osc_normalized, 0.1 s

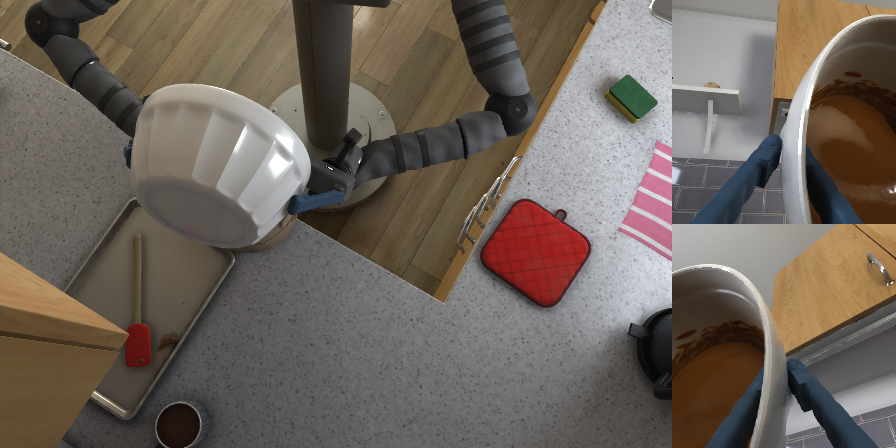R 565 -236 1230, 44 11 89, 10 -99 8, 5. L 611 16 1226, 56 -35 75, -42 -90 -10, 6. Camera 883 115 2120, -26 -2 -97, -10 100 0

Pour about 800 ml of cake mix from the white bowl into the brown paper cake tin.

[-0.006, 0.002, 0.007, -0.002, -0.007, -0.002, 1.00, -0.004, 0.002, 0.006, -0.001, -0.021, -0.002, 1.00]
